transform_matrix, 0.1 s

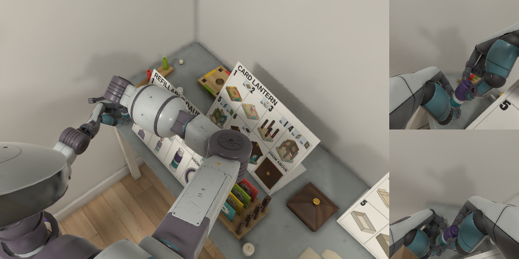R 589 359 102, -1 1 -100, 75 66 0, 17, tips 21 31 153, 23 82 154, 9 54 82. L 580 363 34, 71 -49 -50, -57 -82 0, 15, tips 21 -34 153, 23 -83 154, 9 -56 79. Base. Camera 74 -327 1191, 44 29 -85, 55 -83 0
right matrix: -0.661 0.750 -0.007 0.589 0.750 0.661 0.010 0.359 0.012 0.001 -1.000 0.102; gripper: 0.017; thumb: 0.021 0.031 0.153; index: 0.023 0.082 0.154; middle: 0.009 0.054 0.082
left matrix: 0.411 -0.570 0.711 0.580 -0.290 -0.821 -0.491 0.363 0.864 -0.004 -0.503 0.034; gripper: 0.015; thumb: 0.021 -0.034 0.153; index: 0.023 -0.083 0.154; middle: 0.009 -0.056 0.079
base: 0.000 0.000 0.000

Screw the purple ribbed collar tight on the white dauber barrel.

right matrix: -0.291 0.957 0.009 0.590 0.957 0.291 0.007 0.361 0.004 0.010 -1.000 0.103; gripper: 0.002; thumb: 0.024 0.045 0.150; index: 0.025 0.070 0.151; middle: 0.009 0.055 0.079
left matrix: 0.411 -0.570 0.711 0.581 -0.290 -0.822 -0.491 0.363 0.864 -0.005 -0.503 0.033; gripper: 0.000; thumb: 0.022 -0.058 0.146; index: 0.027 -0.056 0.145; middle: 0.009 -0.055 0.079
